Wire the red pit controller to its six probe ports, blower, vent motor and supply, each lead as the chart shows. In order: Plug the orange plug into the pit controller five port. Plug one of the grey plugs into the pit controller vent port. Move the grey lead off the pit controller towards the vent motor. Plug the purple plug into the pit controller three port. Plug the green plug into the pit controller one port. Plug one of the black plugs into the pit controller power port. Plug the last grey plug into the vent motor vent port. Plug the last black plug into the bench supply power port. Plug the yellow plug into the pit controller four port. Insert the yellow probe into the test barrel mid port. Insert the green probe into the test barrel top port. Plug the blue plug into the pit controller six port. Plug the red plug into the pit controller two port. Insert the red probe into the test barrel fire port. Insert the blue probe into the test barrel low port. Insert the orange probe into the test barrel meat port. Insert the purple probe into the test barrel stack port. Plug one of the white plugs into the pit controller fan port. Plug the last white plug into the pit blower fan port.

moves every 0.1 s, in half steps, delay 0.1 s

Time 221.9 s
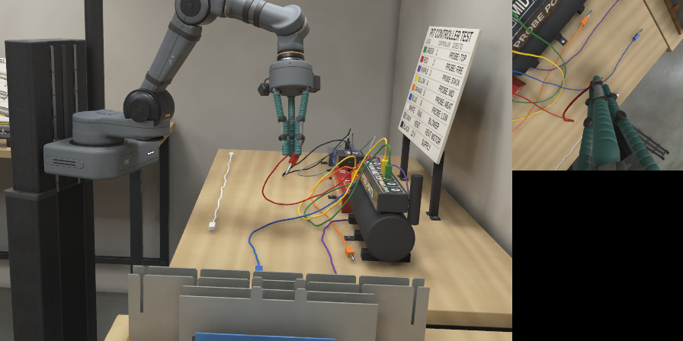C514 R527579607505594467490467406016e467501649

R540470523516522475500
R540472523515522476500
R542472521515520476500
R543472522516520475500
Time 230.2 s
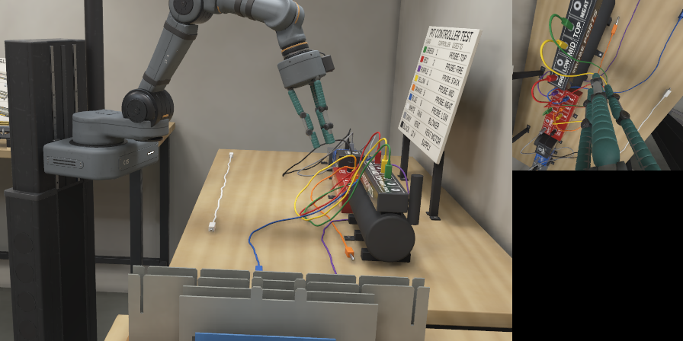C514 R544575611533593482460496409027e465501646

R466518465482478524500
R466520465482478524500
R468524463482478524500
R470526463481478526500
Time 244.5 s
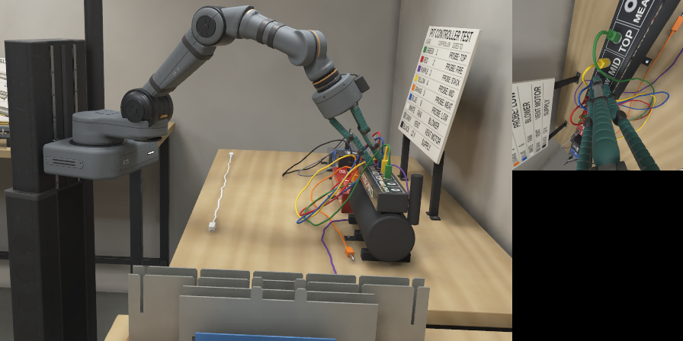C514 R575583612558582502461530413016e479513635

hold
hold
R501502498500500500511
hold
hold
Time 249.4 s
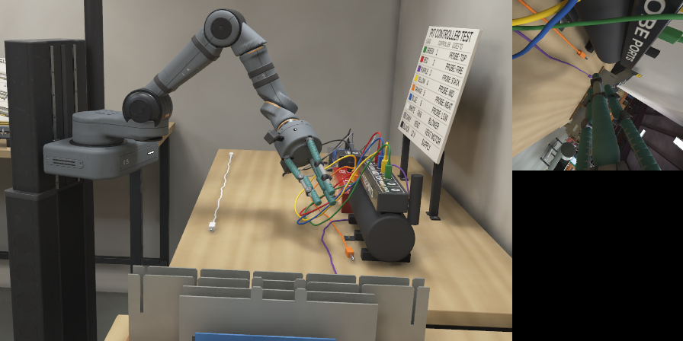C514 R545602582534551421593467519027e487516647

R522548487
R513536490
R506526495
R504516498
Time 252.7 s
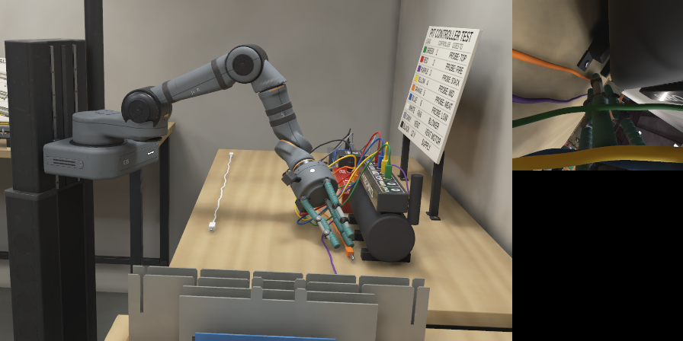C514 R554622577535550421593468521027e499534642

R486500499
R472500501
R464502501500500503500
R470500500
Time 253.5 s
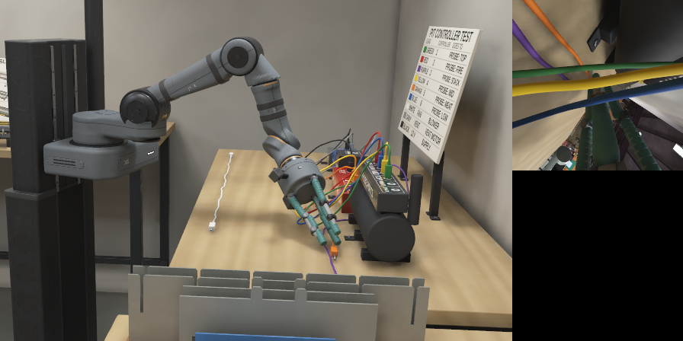C514 R547620577535551422592468521027e495530641

R499480512524500495500
R498482519526500495500
R499488524518500496500
R499496522
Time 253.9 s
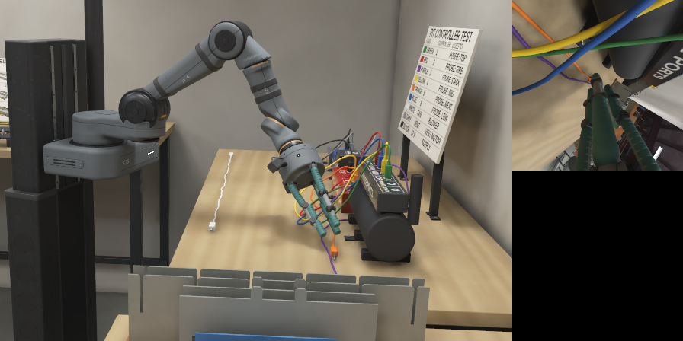C514 R547616580538563432591462515027e488521639

R501500516
hold
hold
hold
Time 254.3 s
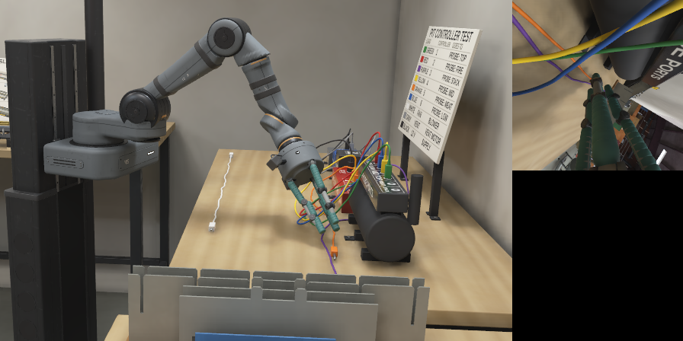C514 R547615583538563433591461515027e487519641

R489484502
R474468505
R457456508500504500500
R446448509500508500500
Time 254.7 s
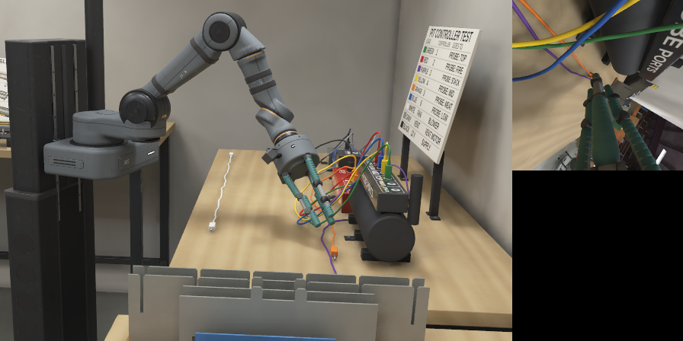C514 R543611584538563432591461514027e484516641

R436440512499514502500
R428434513499518502500
R426432515500520503500
R425432514499522504500
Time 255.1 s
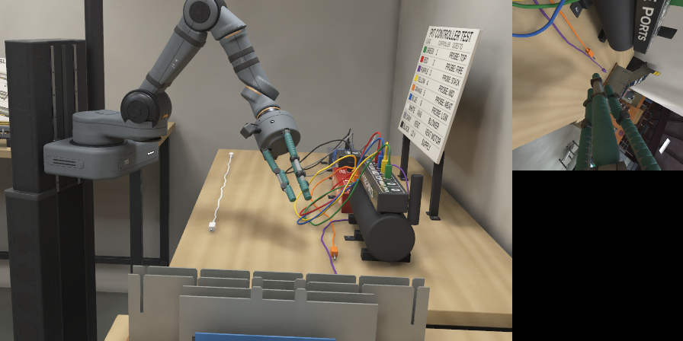C514 R528597586530563429592461505027e472505646

R426432512496528505500
R433436512496532505500
R466464509499532502500
R503498502500532500500
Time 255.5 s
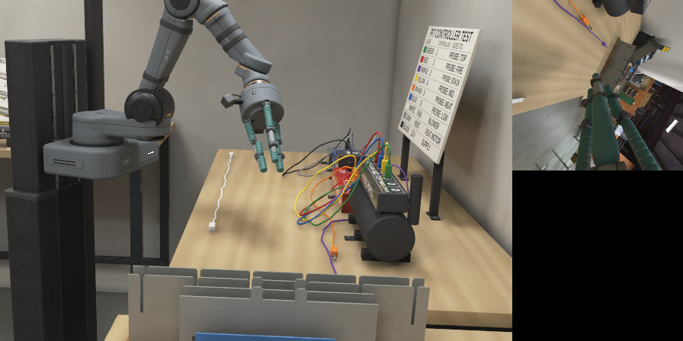C514 R514583588514563423592463487027e460498654

R542534494501528498500
R567558490500520497500
R574566488500514497500
R573566490500510497500
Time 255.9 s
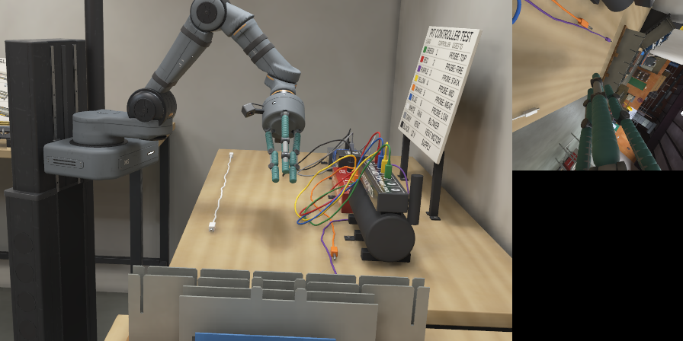C514 R524591587500563422588462470027e476505654

R573568490500506497500
R573568490500504497500
R566562489
R554552491
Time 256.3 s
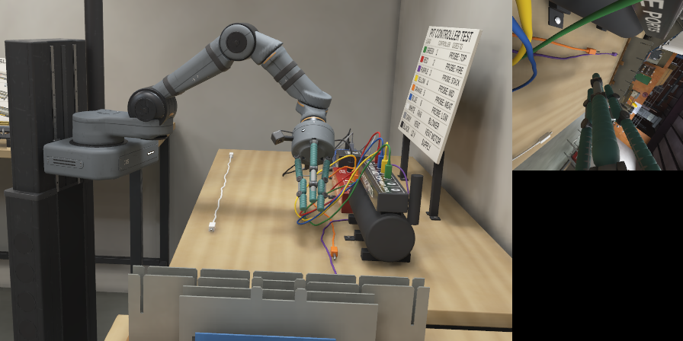C514 R541608585496563423585462464027e497526651

R542540494500498497500
R532530497
R521522496
R511514498
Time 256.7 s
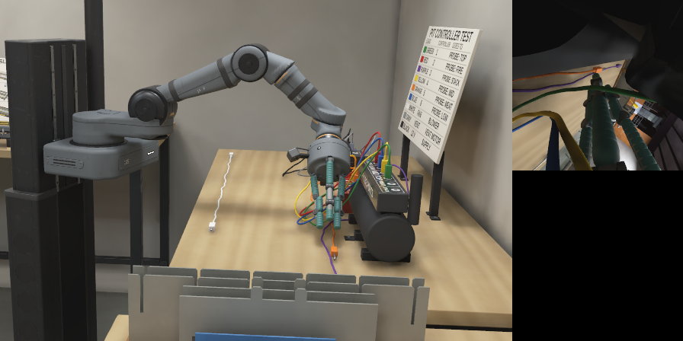C514 R547615584496563422585461464027e502534651

R506506499
R503502500
hold
hold
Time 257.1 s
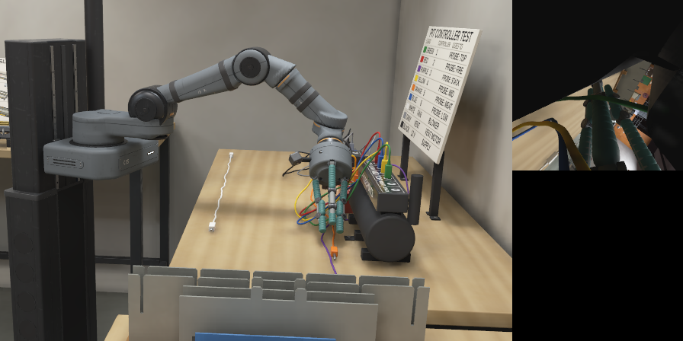C514 R548616584497563422585461465027e503536650

R500500490500500500503
R500500477499498502500
R499502464500496500500
R500506460500492500500
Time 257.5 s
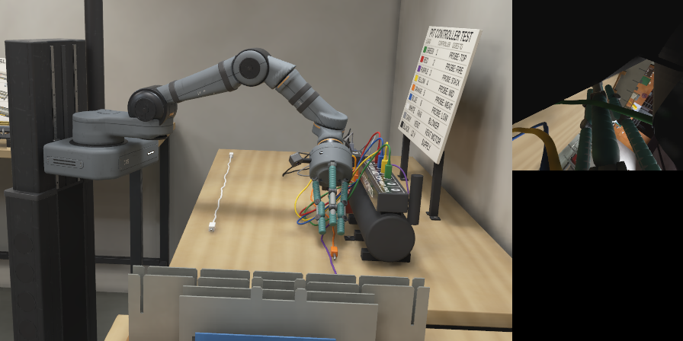C514 R548616581497563422585461466030e502537649

R500514460500492500500
R501522468500494500500
R502522481
R502518491
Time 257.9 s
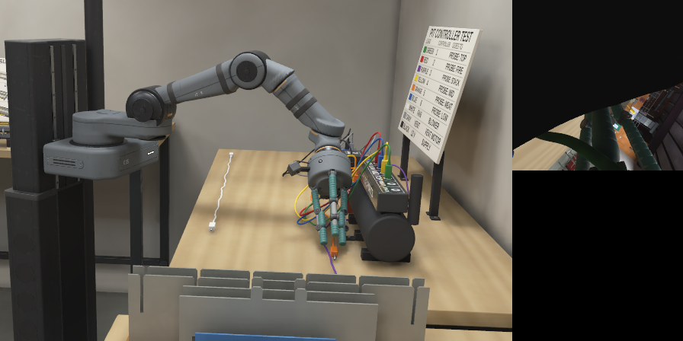C514 R548620573501563422587461470030e501538643

R501512496
R498508499
hold
hold
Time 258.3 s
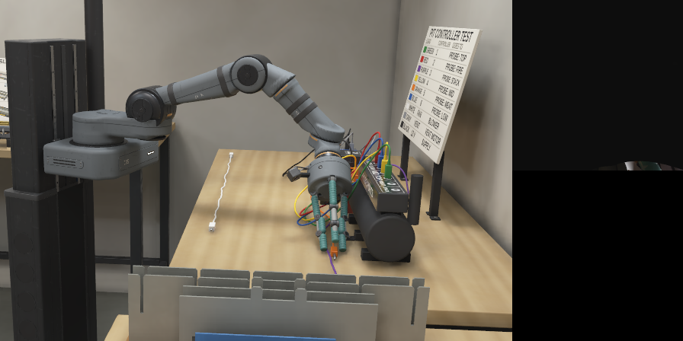C514 R548622572501563422587461470030e502540642

hold
R502500501500500500469
hold
hold
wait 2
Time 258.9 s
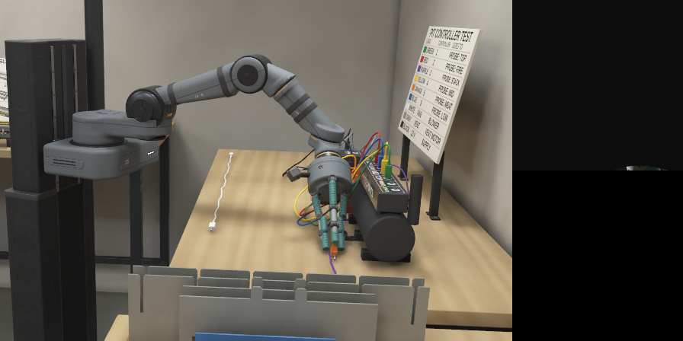C514 R549622572501563422587461470018e502540642

hold
hold
hold
hold
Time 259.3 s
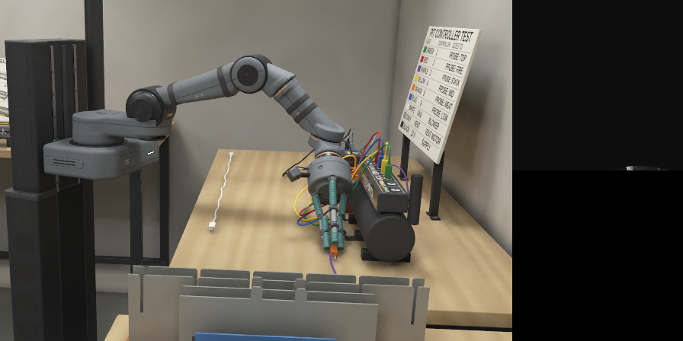C514 R549622572501563422587461470017e502540642

hold
R498480503
R495458506501500498500
R486438505506506495500
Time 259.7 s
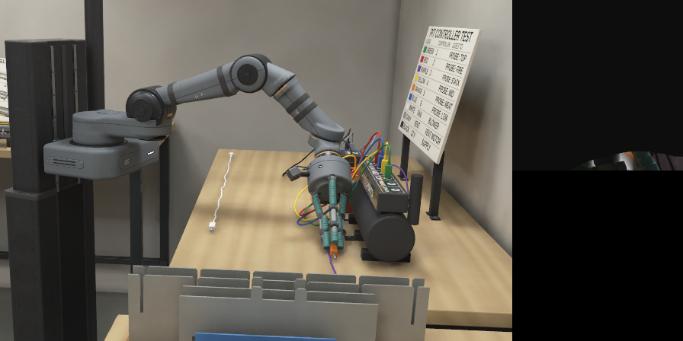C514 R548621572501563422587461470016e502539643

R478428499511512488500
R472432494516518482500
R470440493517522478500
R472452494518524476500
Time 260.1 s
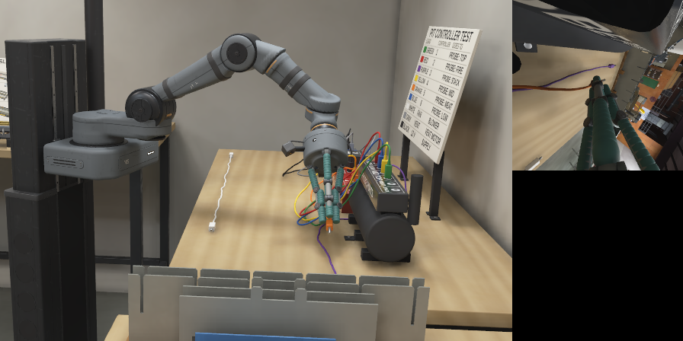C514 R544606573501568427581456460016e494526642

R474460495520524477500
R472464497520522477500
R473466500520522477500
R470470503520522477500
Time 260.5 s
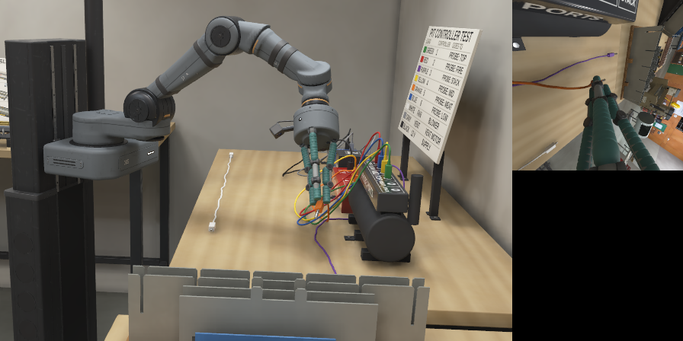C514 R539596572503578438563450441016e485517638

R472472504520522477500
R474474505520522477500
R476476509520522477500
R477478510520522477500
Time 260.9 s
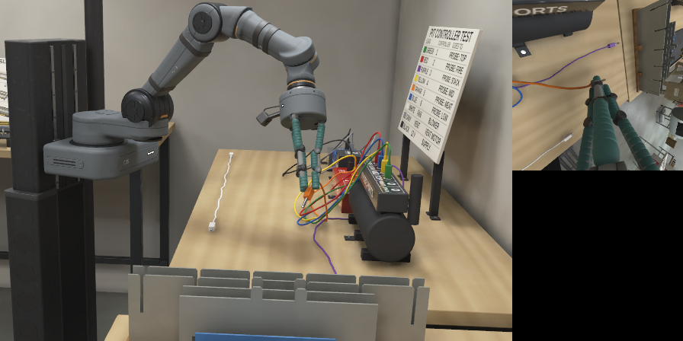C514 R532590573508586449543451424016e476510636

R479480512521522476500
R480482513521524476500
R485482514520522477500
R491482516520522477500
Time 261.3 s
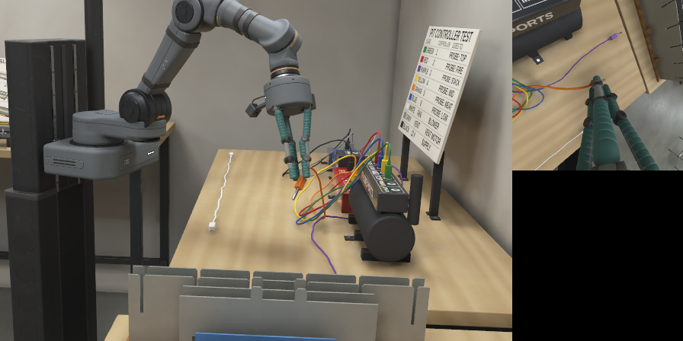C514 R528585575516591461519458411016e467504634

R495484516520522477500
R498484516520522477500
R501484516520522477500
R506484515520522477500
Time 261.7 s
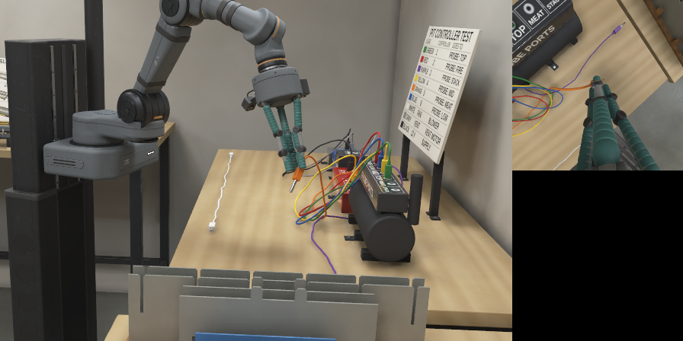C514 R526581579526592471497470405016e460501634

R512482514520522477500
R519482512520522477500
R524482511520522477500
R528482509518522476500
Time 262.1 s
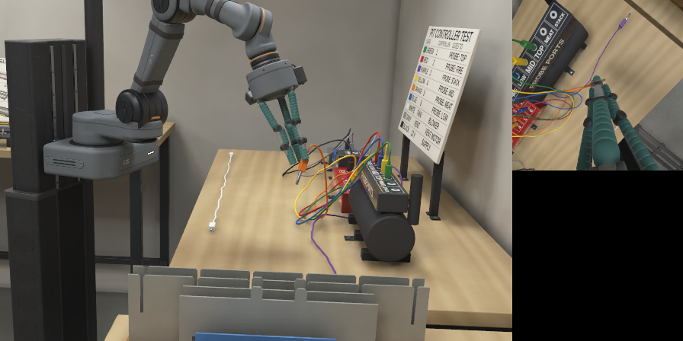C514 R529577582538590479476487404016e455500633

R532482507518522476500
R539480504518524476500
R549478502518524476500
R567474498518522476500
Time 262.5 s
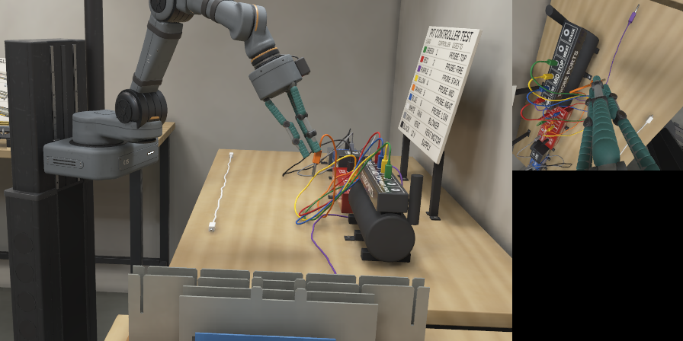C514 R536573583550585484459507409016e455500633

R583472492517518478500
R596474485512514484500
R603476480504508491500
R594488478
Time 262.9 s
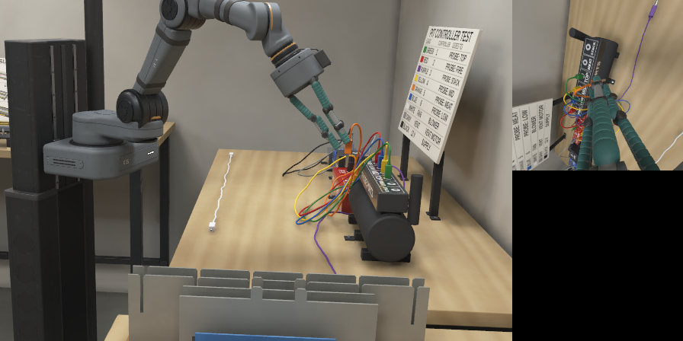C514 R553567582559579487448525418016e463505628

R578502479498500496500
R557514480
R538522486500500497500
R520520493
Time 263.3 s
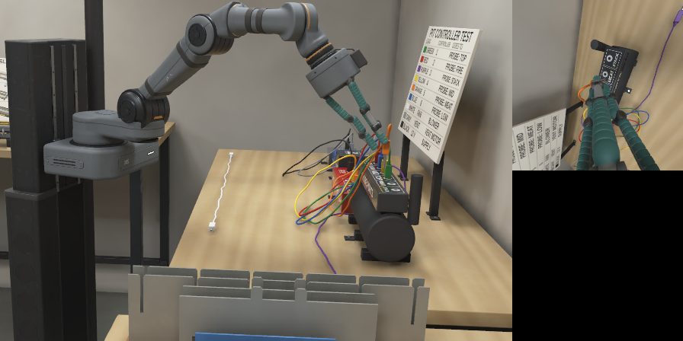C514 R571568578560579486448526419016e478519621

R510516497
R503508500
hold
hold
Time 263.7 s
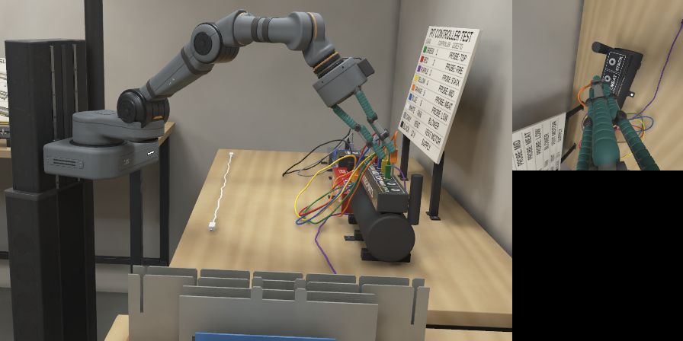C514 R574571577561578486448527419016e480522620

hold
R500504500
R501506498
R501508498
R500510500
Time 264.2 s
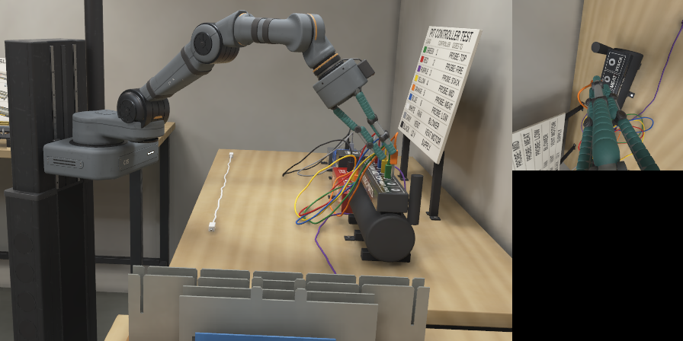C514 R574572577561578486448526419016e480522620

R499512502
R500510500
R500510500
R498510499
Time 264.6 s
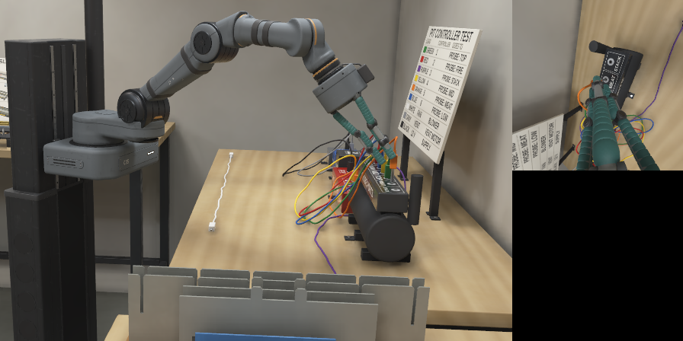C514 R574575577561578486448526419016e480521620

R498510499
R500510500
R500512500
R500512500
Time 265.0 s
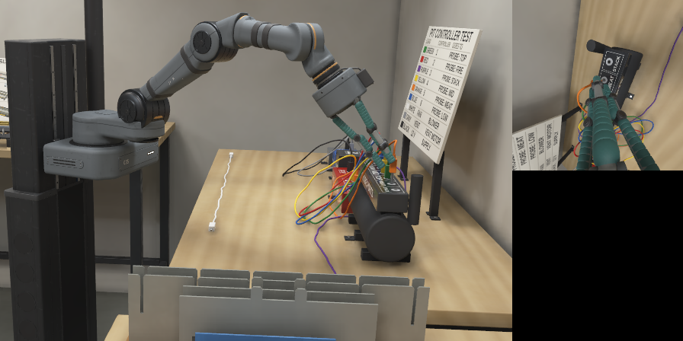C514 R574577577561578486448526419016e480521620

R500510500
R500510497
R500514497
R500516497
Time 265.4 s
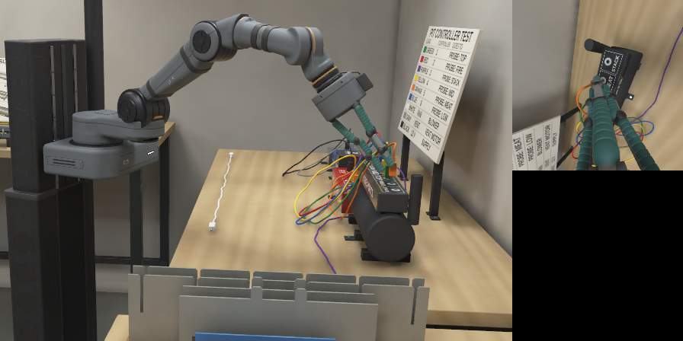C514 R574579577561578486448527419016e480521621

R501516498
R501514498
R500518497
R500522497
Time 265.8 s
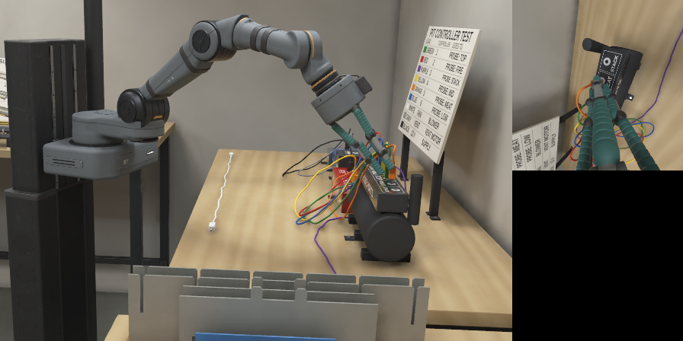C514 R573580577562577486448527419016e480521621

R500524497
R498526499
R498526499
R498528499
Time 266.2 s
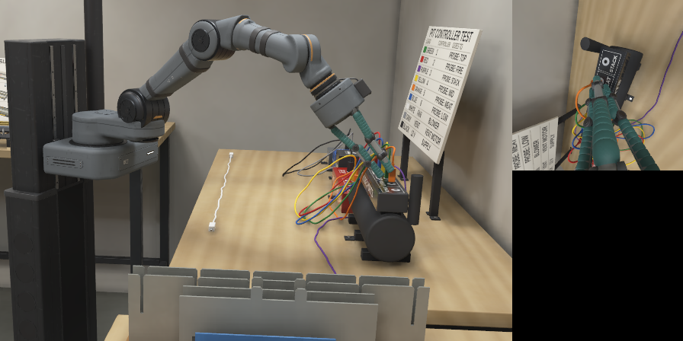C514 R573582577562577486448527419016e479520621

R498528499
R497530498
R496532499
R496538499
